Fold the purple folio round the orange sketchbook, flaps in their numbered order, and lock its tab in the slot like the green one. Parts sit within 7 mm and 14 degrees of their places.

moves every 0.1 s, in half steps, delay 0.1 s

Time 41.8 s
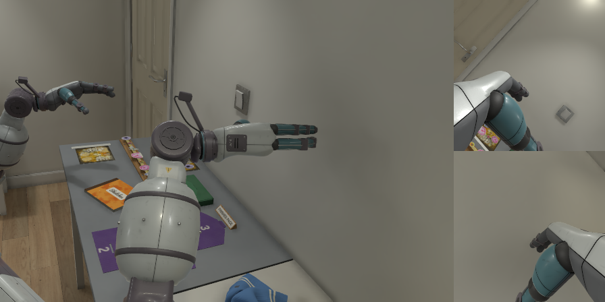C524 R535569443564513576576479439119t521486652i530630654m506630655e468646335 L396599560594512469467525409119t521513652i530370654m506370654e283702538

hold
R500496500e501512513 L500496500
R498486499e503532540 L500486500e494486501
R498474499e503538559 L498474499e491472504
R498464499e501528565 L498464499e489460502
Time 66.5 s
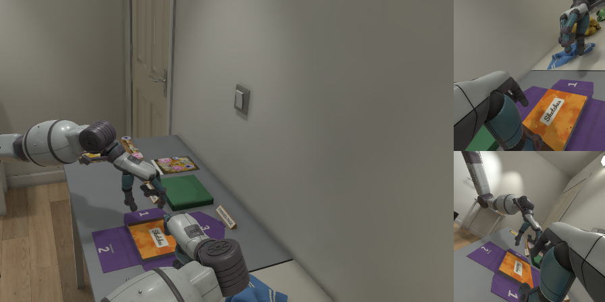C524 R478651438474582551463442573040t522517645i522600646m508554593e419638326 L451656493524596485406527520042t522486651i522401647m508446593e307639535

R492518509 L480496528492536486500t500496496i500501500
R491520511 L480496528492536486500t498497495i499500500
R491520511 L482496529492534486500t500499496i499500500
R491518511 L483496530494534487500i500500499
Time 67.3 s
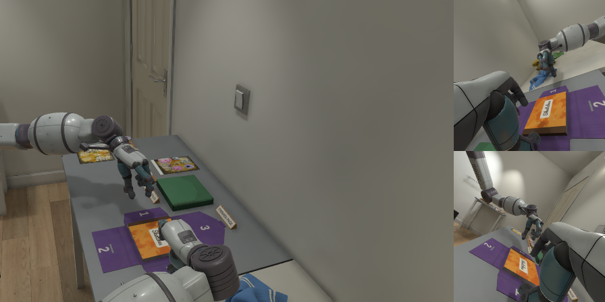C524 R474658442474582551463443573040t522517645i522600646m508554593e417642328 L443653504530587462435548559039t522483645i522401646m508446593e301634540

R494512506 L482498524494534487500
R494510506e498500496 L483498527493534488500
R494508506 L485502524495534490500
R495508504 L487510520496530491500
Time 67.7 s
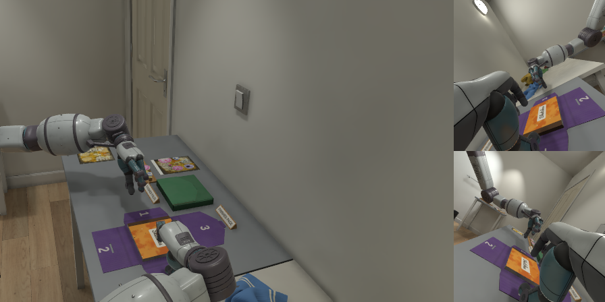C524 R473660443474582551463443573040t522517645i522600646m508554593e416642328 L439653509529583452456556570039t522483645i522401646m508446593e306635538

R496508502 L492524512499520494500
R498506503 L497536505498512499500
R499502502 L500538500
L501530498
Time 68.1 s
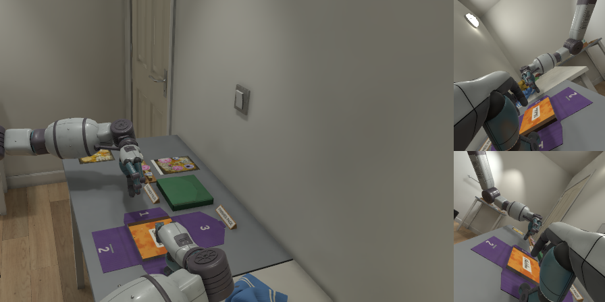C524 R472661443474582551463443573040t522517645i522600646m508554593e416643329 L439660510526581448463558572039t522483645i522401646m508446593e310637536

R500500500 L501516498
hold
hold
hold
R502514504 L506518499
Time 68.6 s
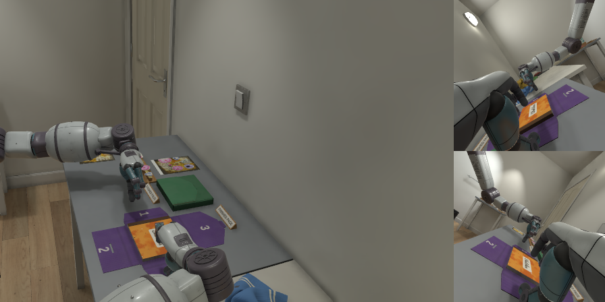C524 R472661443474582551463443573040t522517645i522600646m508554593e416643329 L439661510526582449462558573039t522483645i522401646m508446593e310637535

R505528508500502500500 L510534499501502498500
R505534508 L508540498
R502526504 L506530499
R499520502 L501520498
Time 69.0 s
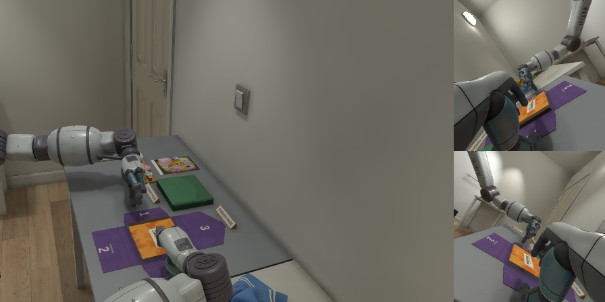C524 R473667445474582551463442573040t522517645i522600646m508554593e415644331 L440668509526582448463558573039t522483645i522401646m508446593e312639533

R496514502 L501514498
R497508505 L502510494
R496504510 L505508489
R497504512 L507508485t501503501e503500499
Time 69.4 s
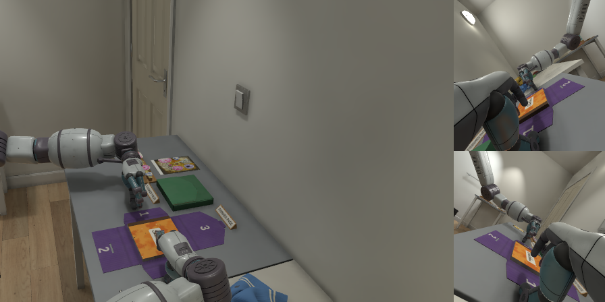C524 R473668445474582551463443573039t522518645i522600646m508554593e414645331 L440669509526582449463557573037t521481644i522401646m508446593e313640532

R496502514 L509508487
R496502510t501498501 L505506492t501504502
hold
Lt501504501
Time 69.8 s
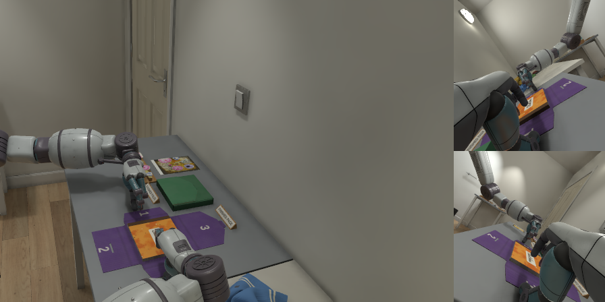C524 R472668447475582551463443573039t522518645i522600646m508554593e414645332 L441669507526582450463557574038t522482645i522401646m508446593e313639533

Lt501504501
L502510497t501505501
R498504503t501498500 L503510495
R497504505 L503510492t500505501
Rt501498500 L503510492
Rt501498501
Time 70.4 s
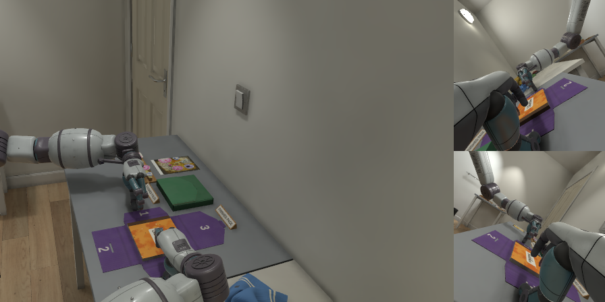C524 R472668448475582551463443573041t522516645i522600646m508554593e414645332 L442668507526583450463556574039t522483645i522401646m508446593e313639533

Rt501499501 Lt500504501
hold
L503510495
R500502504 L502504497
R498498506t502499500 L502496497
R495498504 L498496496
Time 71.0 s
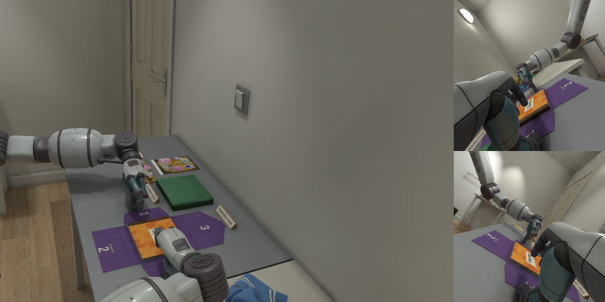C524 R472668448475582551463443573041t522516646i522600646m508554593e414645332 L442668506526583450463556574041t522485645i522401646m508446593e313639533

R490498501t501501500 L494498494t501501500
R484500495 L487500491
R479500492 L481500488t502498499
R476500489t500503499 L478502486t501497499
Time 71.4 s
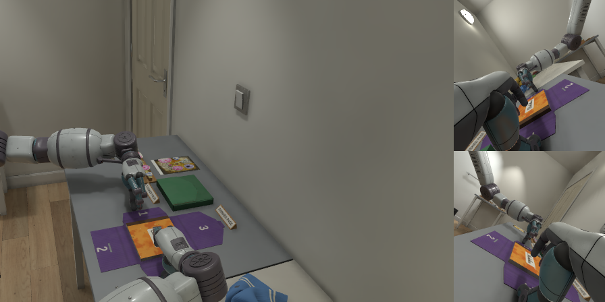C524 R469668447475582551463443573042t523515646i522600646m508554593e413646330 L440667505526582449463557574043t522487646i522401646m508446593e310640533

R476500489 L476500485
R475500491t499503499 L476500485t500496499
R473502490t499503499 L478500486t500496499
R473500490t499504499 L476502485t500495499
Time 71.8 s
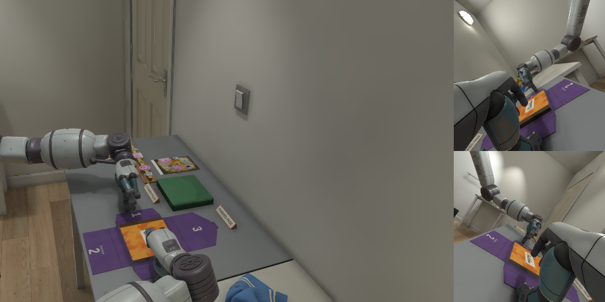C524 R464667445475582551463443574041t522515646i522600646m508554593e409648326 L434668503526582450463557574041t523486645i522401646m508446593e305641533

R473502490e489504476 L477500483
R475502491 L477500483t499496499
R477500492 L479500484t499496499
R482500495t500504498 L486498489
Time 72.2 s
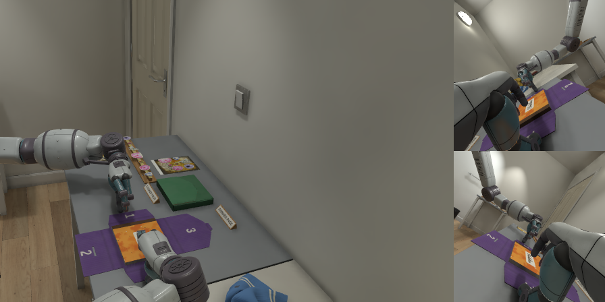C524 R460668442475582551463443574041t522516645i522600646m508554593e407648321 L430668501526582450463557574040t522484645i522401646m508446593e300642534

R487500499 L492500490t500496499e492498502
R492502502
Lt500496499
hold
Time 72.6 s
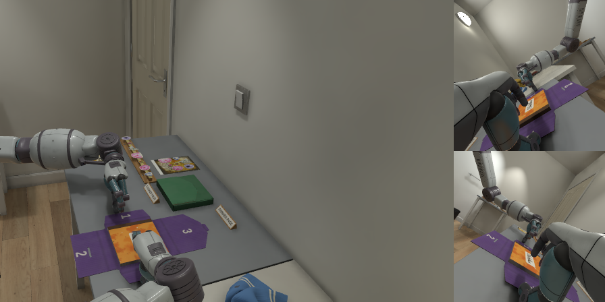C524 R458667441475582551463443574040t522517645i522600646m508554593e406648320 L428667500526582450463557574040t522484645i522401646m508446593e298641534

hold
L502498494
R497498505
R496492507t500503500 L502492494t500495499
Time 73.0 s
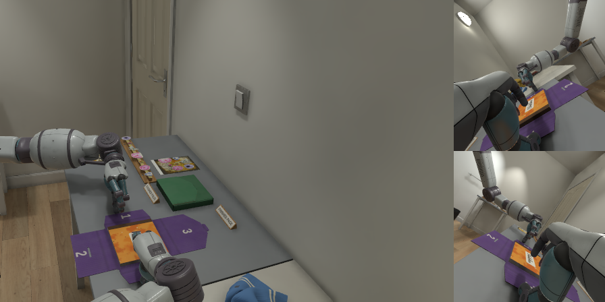C524 R458667441475582551463443574040t522517645i522600646m508554593e406648320 L428667500526582449463557573040t522484645i522401646m508446593e298641534

R496486507 L503486492
R494480510500500500500 L503480488500500500500
R490478515498500499500 L506480483502500501500
R487480520495498497500 L508480479505500503500
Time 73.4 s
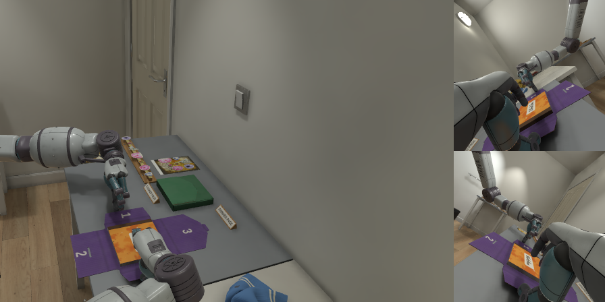C524 R458663442476583550463445575041t522516645i522600646m508554593e407647319 L429664499526583451462555574039t521483645i522401646m508446593e298640536

R486486522490498496500 L512484474508502505500
R487488525485500493500t500504499 L514488474513502509500t501497499
R487490527482500491500 L514490474518500509500
R486494526480500490500t500502500 L514494474518500509500
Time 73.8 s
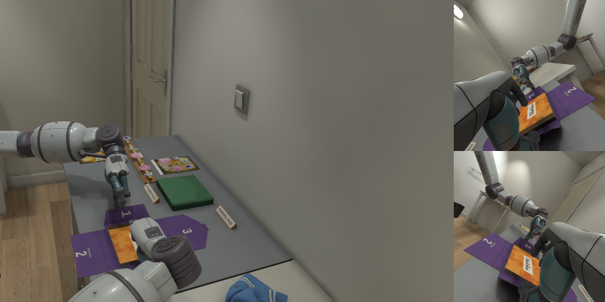C524 R456661446479588542460453579038t522519644i522600646m508554593e412644321 L430661495521588458460547579037t522481644i522401646m508446593e302636538

R487496525480500490500 L512496474518500509500t501500500
R487498525482500491500t500499500 L513498475518500509500
R489500524484500492500 L512498477518500509500t501501501
R490502520485500493500 L510502480515500507500
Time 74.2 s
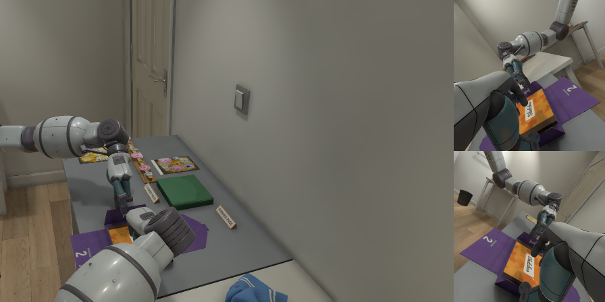C524 R453660451486595527457470585038t521519644i522600646m508554593e417640324 L433661490514595473457530585037t522481644i522401646m508446593e308633540

R492502516490500494500t501499501 L508500484511500505500t501501501
R496502510495500497500 L505500492507500504500t500501501
R498500503498500499500t501499501 L502500497
L500502500
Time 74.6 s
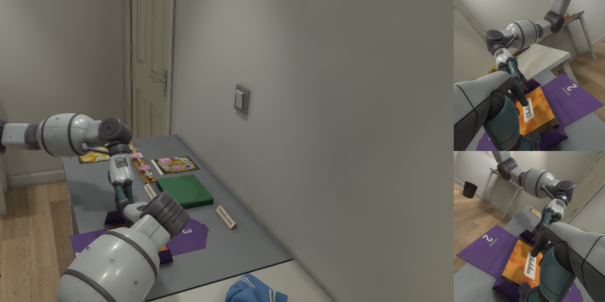C524 R452661453489597522457476587039t522518645i522600646m508554593e419639326 L434660488510597479457524587039t523483645i522401646m508446593e311631540

hold
Rt501499500
hold
R501502498502500501500 L498500503497500498500
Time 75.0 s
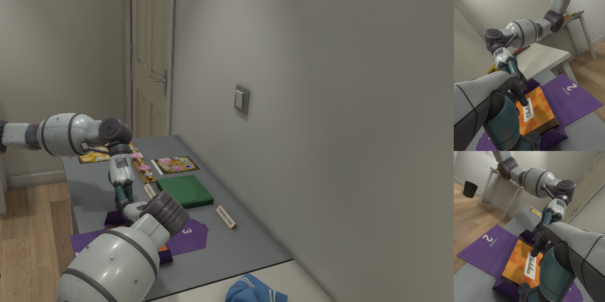C524 R452660453489597522456476587040t522517645i522600646m508554593e419639326 L434661488511597478457524587039t522483645i522401646m508446593e311631540

R509498482512500508500 L490496520488500492500e475504506
R518494464523500512500 L481494538477500488500e457510504
R525500450531500515500 L476500549471500486500
R529510447531500515500 L475510550469500485500
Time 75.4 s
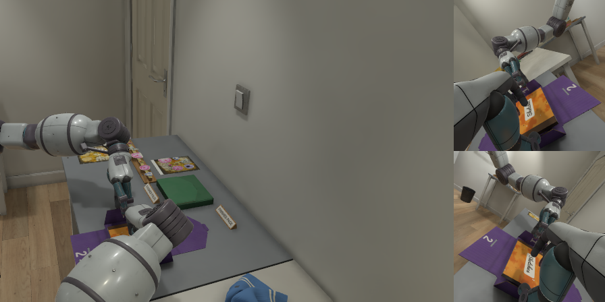C524 R454660448484593532458464583040t523517645i522600646m508554593e414642321 L432659493516593468458536583039t522483645i522401646m508446593e304633540

R522526457526500514500t499500500 L478526543474500486500
R516532475523500512500 L487534527479500489500
R504534498516500508500 L498534506484500492500
R493530515510500506500 L509530487489500495500
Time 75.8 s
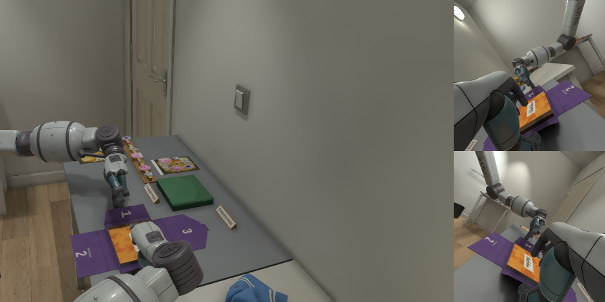C524 R458664442476584549462446575040t522517645i522600646m508554593e407647320 L428664500524584452462554575039t522483645i522401646m508446593e299640536

R483522530e492512516 L515522469
R482512536 L519514462
R484506533 L517506466
R487506525 L513504475
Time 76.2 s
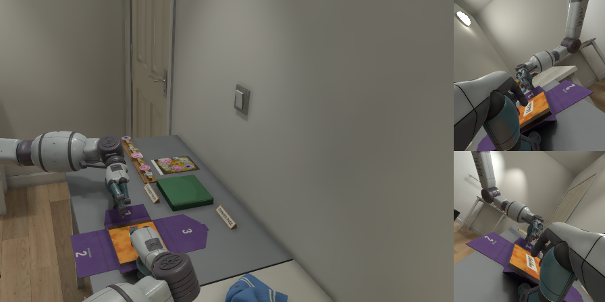C524 R454668449474582551463443573040t522517645i522600646m508554593e406650324 L432668492525582449463557573039t522483645i522401646m508446593e301643532

R492502516 L507502485
R494500510 L504500490
R497496505 L504496493498500499500
R497492505t501500500 L504490493
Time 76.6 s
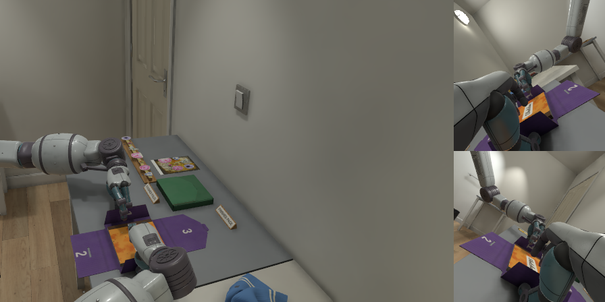C524 R453668451474582551463443573040t521516645i522600646m508554593e406650325 L433668491525582449463557574040t522484645i522401646m508446593e302644531

R497486505t501501500 L503486492
R495486508 L504486490e501494506
R494488513 L506488487t500497499
R492490516 L509490482
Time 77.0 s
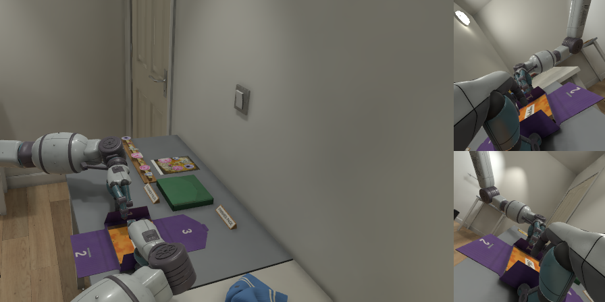C524 R452665452474582551463443573041t522516645i522600646m508554593e407650325 L434665489526582449463557573041t522485645i522401646m508446593e303643532

R490494520 L511496479t499496499
R489500521 L511498479
Rt500502500 L507502485
hold
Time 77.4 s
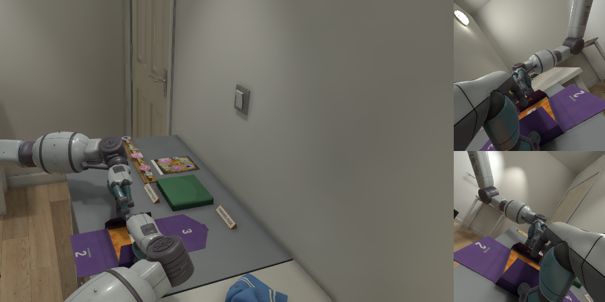C524 R451664456474582551463443574040t523517645i522600646m508554593e407650327 L435664485526582449463557573038t522482645i522401646m508446593e305643531

R499500502t499501500
R499500502 Lt499500500
hold
Lt500501500
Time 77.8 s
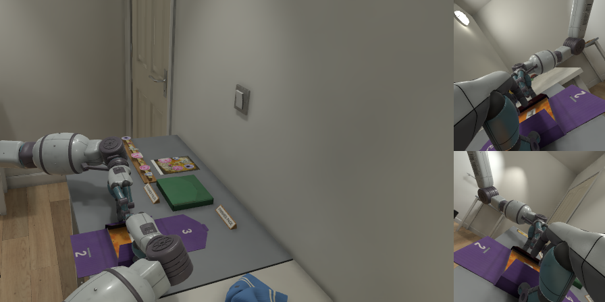C524 R451664456474582551463443573039t522517645i522600646m508554593e407650327 L435664485526582449463557573038t521482645i522401646m508446593e305643531

hold
hold
Rt499500499
Lt501500501
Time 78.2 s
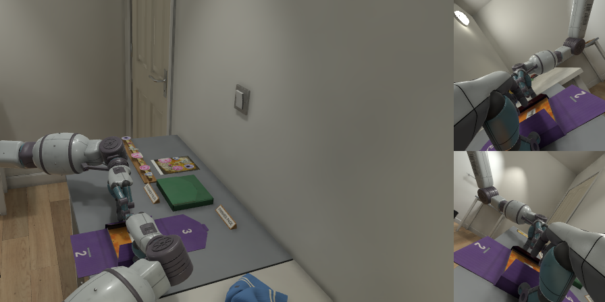C524 R451664456474582551463443573040t522517645i522600646m508554593e407650327 L435664485526582449463557573039t521483645i522401646m508446593e305643531

Rt499500500
hold
L500500500t500501502i499498502
R505500492 L497496505503500502500t500503506i499495508
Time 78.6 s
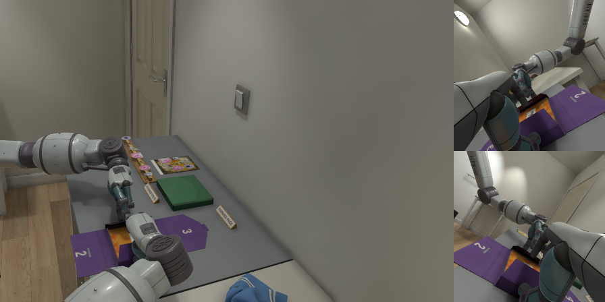C524 R451664456474582551463443573040t522517645i522600646m508554593e407650327 L435664485526582449463557573040t522484646i522401646m508446593e305643531

R509500482 L495490511507500504500t499506508i500496507
R512496474 L498486518510500504500t499508506i500491505
R509492475 L504486519511500505500t500510503i500490502
R500484481 L531482522515500507500t503512501i500488501
